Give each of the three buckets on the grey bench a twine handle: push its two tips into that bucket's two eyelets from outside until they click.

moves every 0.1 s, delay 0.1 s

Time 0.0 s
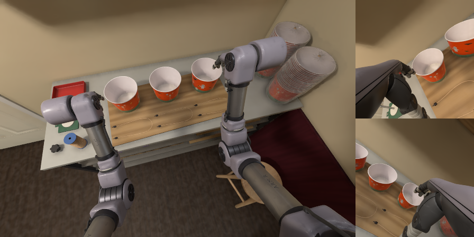C566 R546614346500600500476500597096t515488623i526605624m505606625r484606622l460602603e552629276 L418639323500600500524500403096t515512623i526395624m505394625r484394622l460398603e451637241

hold
Lm500502500
Lm500519499r501511501l501502501
Lm500544485r504542494l505524507
Li500501500m500555462r505563467l511553495
Lm500541456r503551447l512560467
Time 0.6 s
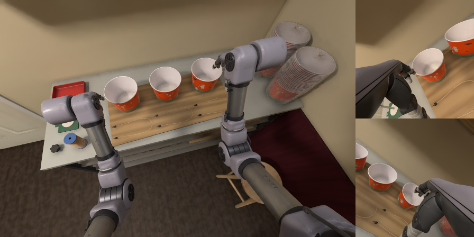C566 R546614346500600500476500597096t515488623i526605624m505606625r484606622l460602603e552629276 L418639323500600500524500403086t515512623i526395624m505427618r486423620l463413609e451637241

Lm500518469r501523457l507539454
Lr500504479l502511465
Lm500501493r500501493l499499485
Lr500500495l500499494
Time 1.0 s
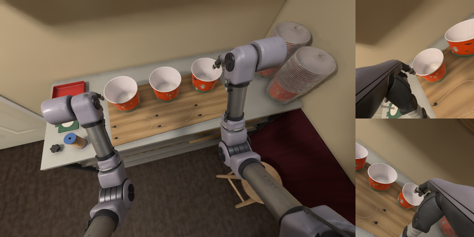C566 R546614346500600500476500597096t515488623i526605624m505606625r484606622l460602603e552629276 L418639323500600500524500403071t515512623i526396624m505456579r489461571l473463564e451637241

Rm500498500 Lr500499496l500500496
Rm500481499r501490501l500498501 Ll500500498
Rm500456485r504458494l505476507
Rm500445462r505437467l511447495
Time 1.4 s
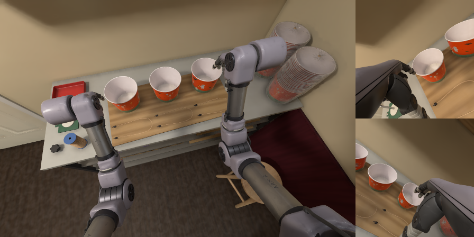C566 R546614346500600500476500597096t515488623i526605624m505594625r485600623l461600604e552629276 L418639323500600500524500403071t515512623i526396624m505457575r489460566l473463560e451637241

Ri500499500m500459456r504449447l512440467
Rm500482469r501477457l507461453
Rr500496479l502489466
Ri500501500m500499494r500499493l499501485
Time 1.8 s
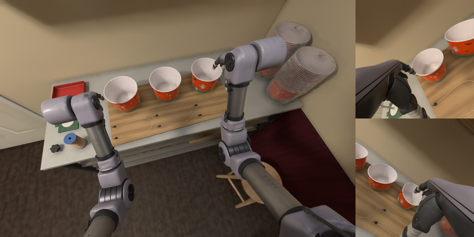C566 R546614346500600500476500597071t515488623i526604625m505544580r489540572l473536569e552629276 L418639323500600500524500403071t515512623i526396624m505457575r489460566l473462560e451637241

Ri500499501m500500495r500500495l500501494 Li500501501
R500503501t500503501i499492501 L501502500499503501500t500497501i499508501
R499509502t500507501i499488501 L503504500498507502500t500493501i499511501
R498519504499501500500t500510501i499488500 L506509501496514503500t500490501i499513500
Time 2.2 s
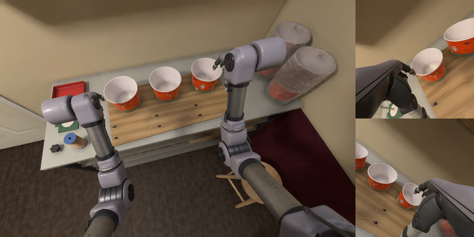C566 R546614347500600500476500597067t515489623i525599626m505544574r489540567l473537560e552629276 L418639323499600499521499402067t515511623i525401626m505457575r489460566l473462560e451637241

R498528506499502501500t500511500i499490495 L508514502494523505500t500489500i499511495
R497535507499502501500t500510498i499490491 L509517502492529507500t500490498i499510491
R497539508499502501500t500511493i499490487 L511519501492531508500t500489493i499510487
R496540508499503501500t500511489i499490489 L511520501492533507500t500489489i499509489
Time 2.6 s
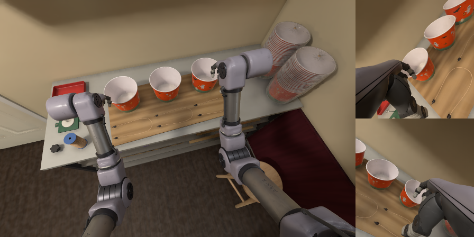C566 R545626349499600498478502598045t515503623i524583619m505544574r489540566l473537560e553633271 L421645323489599492488490401045t515497623i524417619m505457575r489460566l473462560e450636242

R497540508499503501500t500510486i499490493 L511521501492533506500t500490486i499509493
R497541507499502501500t500510490i499490497 L509520501492534506500t500490490i499509497
R497540506499502501500t500510495i499491499 L510520499493534506500t500490495i499510499
R498540506500503501500t500511499 L510520498494534505500t500489499i499505500
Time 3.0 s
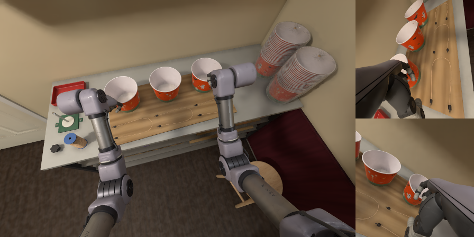C566 R544643352498600496482503598025t515517609i523571610m505544574r489540566l473537560e553638265 L425654324475596489446477419025t515483609i523429610m505457575r489460566l473462560e451634245

R497540506500503501500t500510500i499495500 L509521498494534505500t500490500i499505500
R497540506500503501500t500501499i500497499r500500499l500500499 L508521499494533504500t500498499i500502499m500500499
R497541508500502501500t501507497i499490495m500500497r500500497l500500498 L508522499494534504500t501493497i499510495m500500497r500500498l500500498
R498540509500502501500t500497500i500499500m500499500r500501500l500501500 L506521500496532504500t500503500i500502500m500500499r500500501l500500499
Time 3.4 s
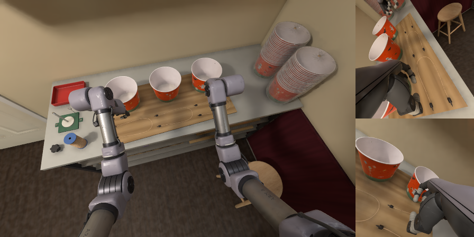C566 R542660355496600495486504599013t515526608i522564609m505544574r489540566l473537559e553641260 L428662323465593496417467456013t515474608i523435609m505457574r489460566l473462560e452632247

R498539509500502502500t500501501m500500501r500500501l500500501 L505521500496531503500t500500501m500500501r500500501l500500501
R499531507500502501500t499500501i500503502l500500501 L504517501497524502500t500500501i500498502r500500501l500500501
R499520505500502501500t501508497i500493497m500500499r500500499l500500499 L503510501498516501500t501492497i500507497m500500499r500500498l500500499
R500509503t500501500i500500501m500499500r500501500l500500499 L502505501499508501500t500499500i500499501m500500501r500500499l500500499
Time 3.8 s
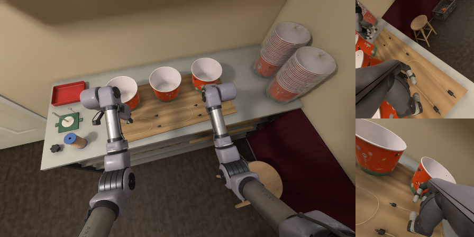C566 R542674358494600494488505599011t515528608i522563609m505544574r489540566l473538560e554642258 L430670324461592506408462493010t516472608i522437609m505457574r489460566l473462560e453629250

R500503501t500500501i500502501m500500501r500500501l500500501 Lt499500500m500500501l500500501
Rm500500501r500500501l500500501 Lt499502502m500500501r500500501l500500501
hold
hold
R500498500 L500497500
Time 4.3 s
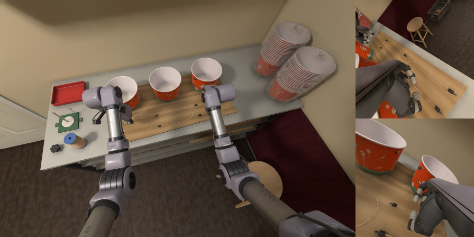C566 R541676358494600495489505599009t515529609i522563609m505543575r489540566l473538560e554642258 L430671324461592507408461497009t515471609i522436610m505457575r489460566l473462560e453629250

R500491500e500490501 L500491499e500492499
R500482500e500481501 L500482500e500482499
R500475501e500475501 L500475501e500476500
R500473501e500476502 L500472501e500477501
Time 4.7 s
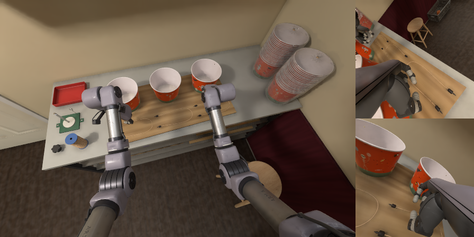C566 R540675359494600495489504599009t515529609i522563609m505543575r489540566l473538560e552642258 L429670324461592507408461497009t515471609i522436610m505457575r489460566l473462560e452629251

R500474500e500477502 L500474500e500478500
R500477500e500478501 L500477500e500479500
R500480500e500479500 L500480499e500479499
R500484500e500478500 L500484499e500480498
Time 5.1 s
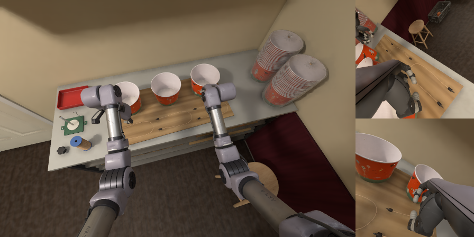C565 R539679361494600495488505599009t515529609i522563609m505543575r489540566l473538560e552647261 L428674326461592507408461497009t515471609i522436610m505457575r489460566l473462560e452634253

R500492500e500486499 L500493500e500487498
hold
hold
hold
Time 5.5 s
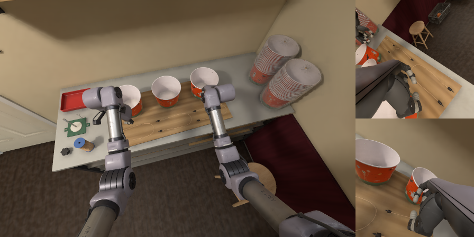C565 R537678361494600495488505599009t515529609i522563609m505543575r489540566l473538560e550644261 L426673326461592507408461497009t515471609i522436610m505457575r489460566l473462560e449631252

hold
R500505500 L500502501500505500500
R499513499 L500506501499511501500
R498525498500501501500 L501511500498520502500
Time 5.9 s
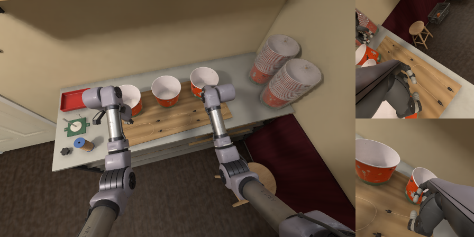C565 R537678361494600495488504599009t515529609i522563609m505543575r489540566l473538560e550644261 L426673326461592508408461499009t515471609i522436610m505457575r489460566l473462560e449630253

R497534498500502501500 L502515500497527502500
R497541498501503501500 L503517499497532502500
R497543500501502502500 L502516498497533502500
R497539499501502502500 L502514497497529502500
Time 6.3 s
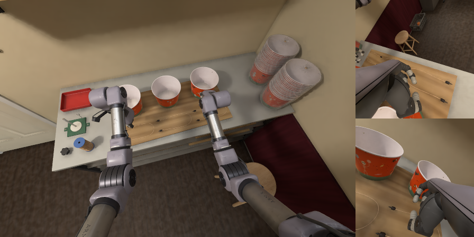C565 R536691361493600495491504599009t515529609i522563609m505543575r489540566l473538560e549645259 L426678326463591518414459532009t515471609i522436610m505457575r489460566l473462560e450628255

R498530499502502501500 L501510498498523502500
R498518499 L500506499499514501500
R499509500 L500503499500506501500
L500501500500502500500
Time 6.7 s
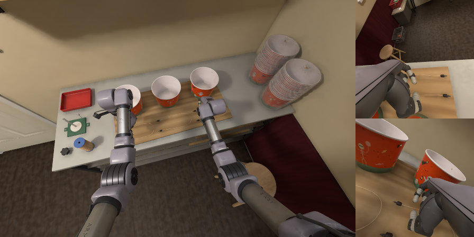C565 R535704360491599497493503600009t515529609i522563609m505543575r489540566l473538560e549645258 L427683326469591527431459560009t515471609i522436610m505457575r489460566l473462560e452627256

L501500500
hold
hold
hold
R496501500500500501500
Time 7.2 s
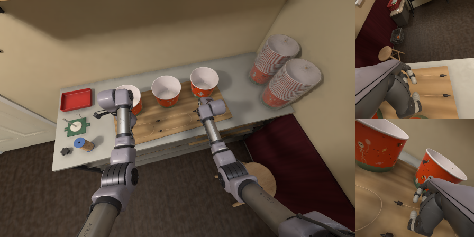C565 R535704361491600497493502600009t515529609i522563609m505543575r489540566l473538560e549645258 L427683326469591527432459561009t515471609i522436610m505457575r489460566l473462560e452627256

R492503501
R485507503
R482510505t500504499i500499500
R484514504t500507499i500495500
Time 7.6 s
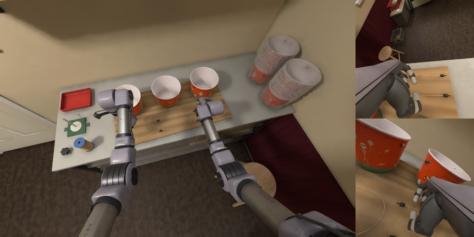C565 R532706361490599497493502600009t515529609i522563609m505543575r489540566l473538560e547644259 L427683326469591527432459561009t515471609i522436610m505457575r489460566l473462560e452627256

R490516502t500506500
R496514501i500495500
R499510500i500495500
R500505500t500501500i500495500
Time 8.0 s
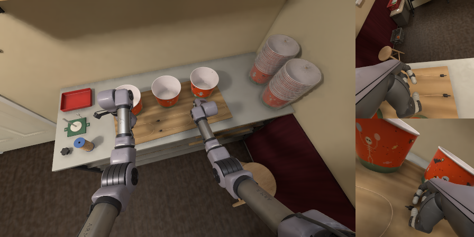C565 R527712362490599497493503600000t515535608i522558609m505543575r489540566l473538560e543642262 L427683326469591527432459561009t515471609i522436610m505457575r489460566l473462560e452627256

R500502500t500502500i500495500
Rt501503498i500496498m500500499r500500499l500500499
Rt502513492i499488491m500500497r500500497l500500498
Rt504522486i499481484l500500497
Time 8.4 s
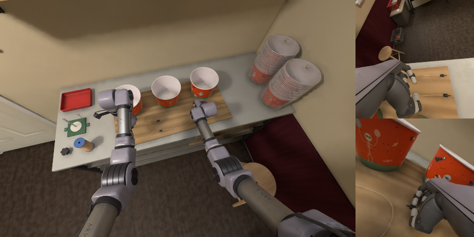C565 R527713362490599497493502600000t515535609i522555610m505543574r489540566l473538560e543642263 L427683326469591527432459561009t515471609i522436610m505457575r489460566l473462560e452627256

Rt504523485i499479482m500500497r500500497
Rt504525485i498477482m500500497r500500497l500500498
Rm500500497r500500497l500500498
R500500500m500500497r500500497l500500498
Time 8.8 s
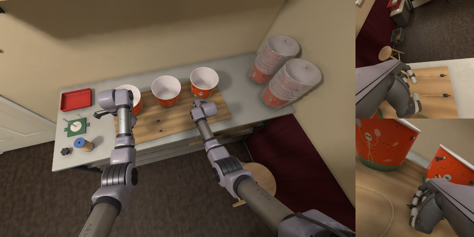C565 R527713362490599497493502600000t516536608i522555610m505543571r489540562l473538557e543642263 L427683326469591527432459561009t515471609i522436610m505457575r489460566l473462560e452627256

R500496500m500500497r500500497l500500498
R500491500
R499484499500499501500i498477480m500500497r500501497l500501498 L501500499
R496478497499498502500 L503502498499500500500
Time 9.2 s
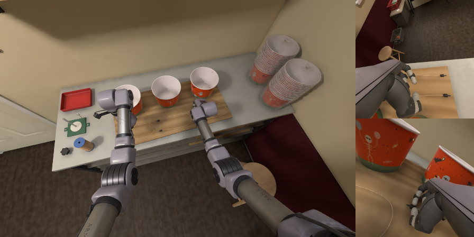C565 R527711362490599497493502600000t516536609i522556611m505543567r489540559l473538554e543642262 L427683326469591527432459561009t515471609i522436610m505457575r489460566l473462560e452627256

R487474492497496505500 L509508493496502498500
R478473486495493508500m500501498r500501499l500501498 L516515488494503496500
R469470479494490512500 L522520484492504495500
R464467473492487514500 L526524481490505495500
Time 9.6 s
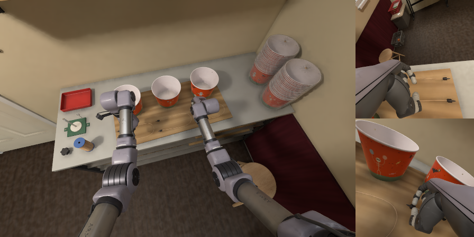C565 R522701359484598493487505599000t516536609i522556611m505544564r488541556l473539552e543644259 L431686323472593524432463564009t515471609i522436610m505457575r489460566l473462560e453628255

R461464472491486516500 L528525479490506495500
R460463474491486517500 L528524479491505495500
R462465473491486516500 L526523480492505495500
R464467471491487516500 L525522481492505496500
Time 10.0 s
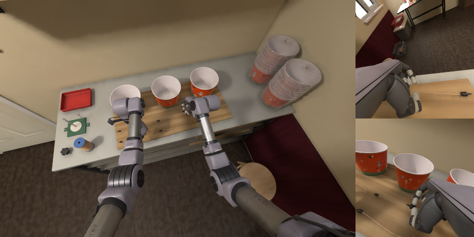C565 R506687348466592478468510594000t516537609i522556611m505544563r488542556l472539551e541645255 L442697314480597513435477573009t515471609i522436610m505457575r489460566l473462560e457628254

R474476476493490513500 L519517485494504497500
R483484482495493509500 L513511490497502498500
R491491490497496505500 L507506495
hold
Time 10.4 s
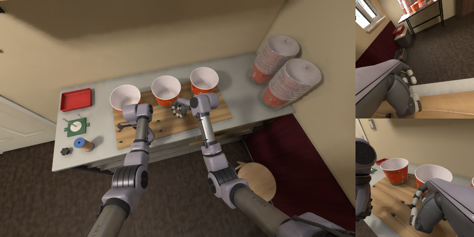C565 R494676337455582465453512587000t516537609i522556611m505544563r488542556l472539551e539645254 L451704308485599505439487578009t515471609i522436610m505457575r489460566l473462560e460628254

hold
hold
L499500500499500500500
hold
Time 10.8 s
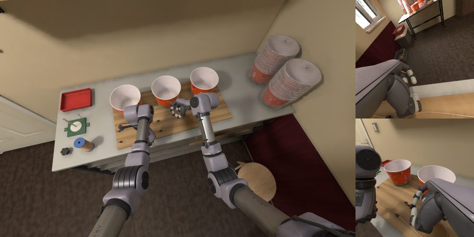C565 R493675336454581463451512587000t516537609i522556611m505544563r488542556l472539551e539645254 L451705307485599505439487578009t515471609i522436610m505457575r489460566l473462560e460629254

R500500500 B501496499
B503488497
B506476494
B509464491
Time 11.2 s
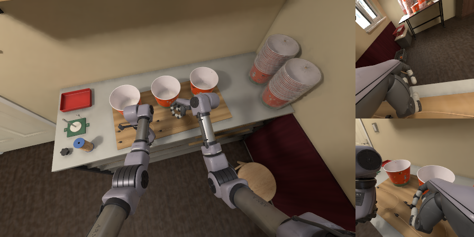C565 R500673338454581463452512587000t516537609i522556611m505544563r488542556l472539551e545643256 L457703309485599504439487579009t515471609i522436610m505457575r489460566l473462560e467626257

B512454488
L503500501 B514446486
B515440485
B516434484
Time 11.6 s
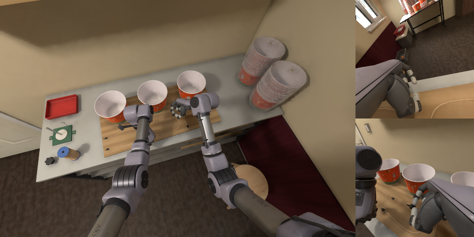C565 R495675342454581464453512587000t516537609i522556611m505544563r488542556l472539551e540645259 L453704313486599505440488579009t515471609i522436610m505457575r489460566l473462560e461628260

B517432483
B517432482
B516435483
B515439484
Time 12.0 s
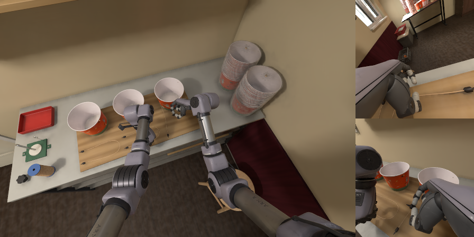C566 R499673334454581463451512587000t515537609i522556611m505544563r488542556l472539551e545644252 L458703305486599504439488578009t515471609i522436610m505457575r489460566l473462560e466626252

Rt504523485i498476479m500501499r500501500l500501500 B514446486
B512455488
B509465491
B506475494
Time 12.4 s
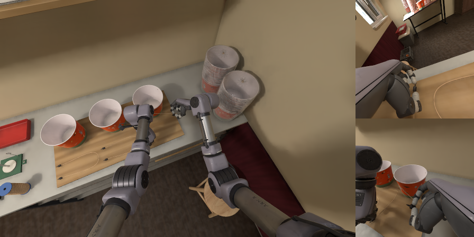C565 R499673339454581464452512587000t515536609i522556611m505545563r488543556l472540551e544643256 L457702311486599505440488579009t515471609i522436610m505457575r489460566l473462560e465626257

B504486497
hold
hold
hold
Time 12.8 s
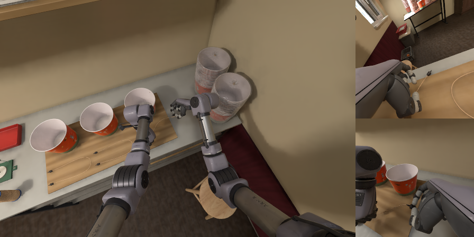C564 R494672339455581463450512586000t516536609i522556611m505545562r488543556l472540551e540642257 L453702309485599504438488578009t515471609i522436610m505457575r489460566l473462560e462625257

hold
hold
hold
hold
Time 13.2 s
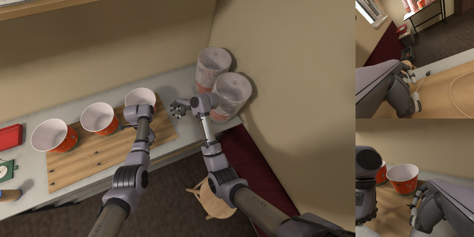C564 R494672339455581463450512586000t516536609i522556611m505545562r488543556l472540551e541642257 L452702309485599504438488578009t515471609i522436610m505457575r489460566l473462560e462625257

hold
hold
hold
hold
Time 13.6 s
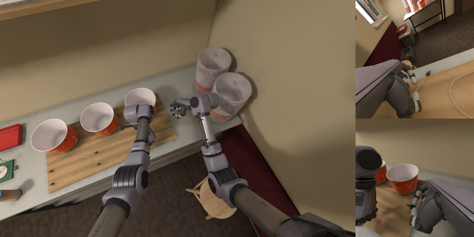C564 R494672339455581463450512586000t516536609i522556611m505545562r488543556l472540551e541642257 L452702309485599504438488578009t515471609i522436610m505457575r489460566l473462560e462625257

hold
hold
hold
hold
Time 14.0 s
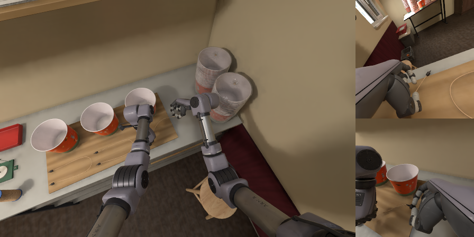C564 R494672339455581463450512586000t515536609i522556611m505545562r488543556l472540551e541642257 L452702309485599504438488578009t515471609i522436610m505457575r489460566l473462560e462625257

hold
hold
hold
hold
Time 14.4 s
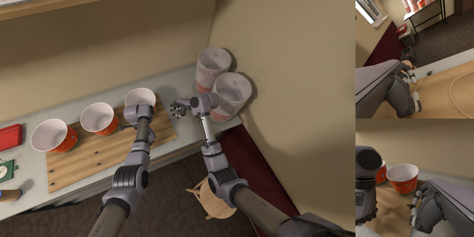C564 R494672339455581463450512586000t515536609i522556611m505545562r488543556l472540551e541642257 L452702309485599504438488578009t515471609i522436610m505457575r489460566l473462560e462625257

hold
Rt503523486i498476478
hold
hold
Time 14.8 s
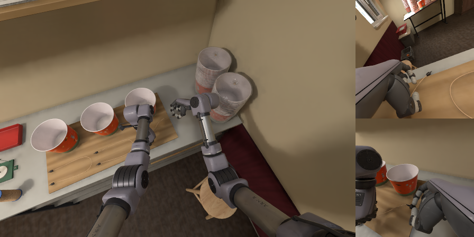C564 R494672339455581463450512586000t515536609i522556611m505545562r488543556l472540551e541642257 L452702309485599504438488578009t515471609i522436610m505457575r489460566l473462560e462625257

hold
hold
hold
Rt505525485i498478481
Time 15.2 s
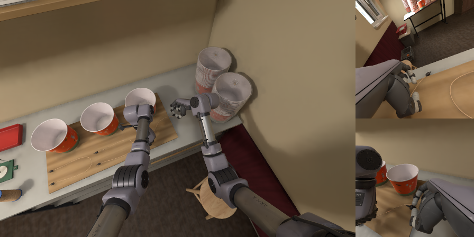C564 R494672339455581463450512586000t514535609i522554609m505545562r488543556l472540551e541642257 L452702309485599504438488578009t515471609i522436610m505457575r489460566l473462560e462625257

hold
hold
hold
hold
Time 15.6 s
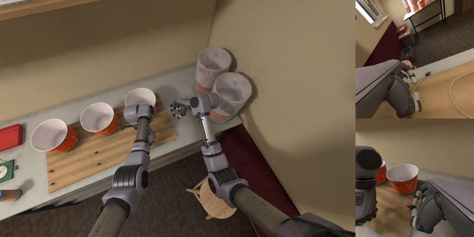C564 R494672339455581463450512586000t513536609i522554609m505545562r488543556l472540551e541642257 L452702309485599504438488578009t515471609i522436610m505457575r489460566l473462560e462625257

hold
hold
hold
hold
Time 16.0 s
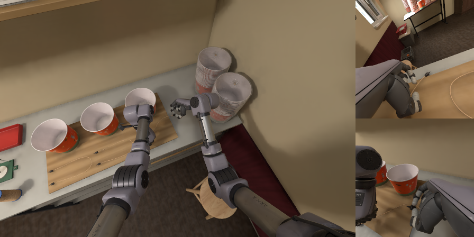C564 R494672339455581463450512586000t513536609i522554609m505545562r488543556l472540551e541642257 L452702309485599504438488578009t515471609i522436610m505457575r489460566l473462560e462625257

Rt507525484
hold
hold
hold
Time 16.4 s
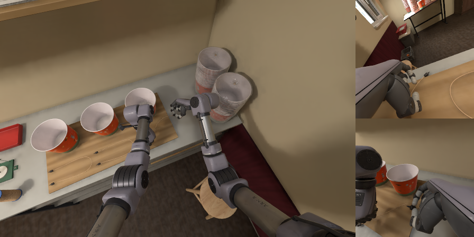C564 R494672339455581463450512586000t514536609i522554609m505545562r488543556l472540551e541642257 L452702309485599504438488578009t515471609i522436610m505457575r489460566l473462560e462625257

hold
hold
hold
hold
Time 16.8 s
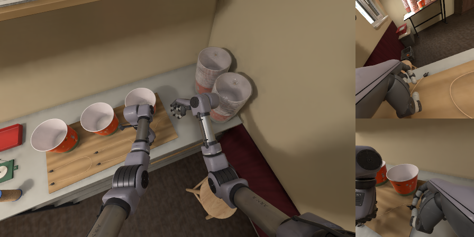C564 R494672339455581463450512586000t514536609i522554609m505545562r488543556l472540551e541642257 L452702309485599504438488578009t515471609i522436610m505457575r489460566l473462560e462625257

hold
hold
hold
hold
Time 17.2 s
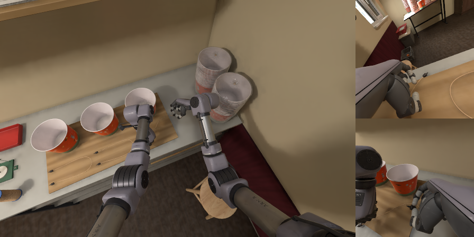C564 R494672339455581463450512586000t514536609i522554609m505545562r488543556l472540551e541642257 L452702309485599504438488578009t515471609i522436610m505457575r489460566l473462560e462625257

hold
hold
hold
hold
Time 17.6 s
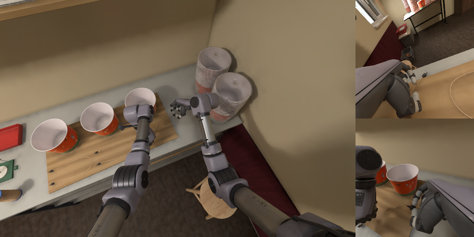C564 R494672339455581463450512586000t514536609i522554609m505545562r488543556l472540551e541642257 L452702309485599504438488578009t515471609i522436610m505457575r489460566l473462560e462625257

Rt508525483
hold
hold
hold
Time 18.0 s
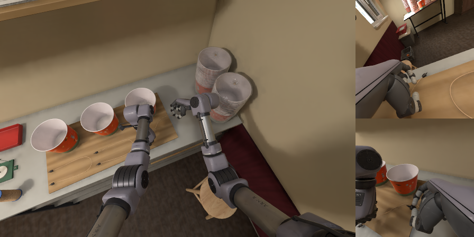C564 R494672339455581463450512586000t514536609i522554609m505545562r488543556l472540551e541642257 L452702309485599504438488578009t515471609i522436610m505457575r489460566l473462560e462625257

hold
hold
hold
hold
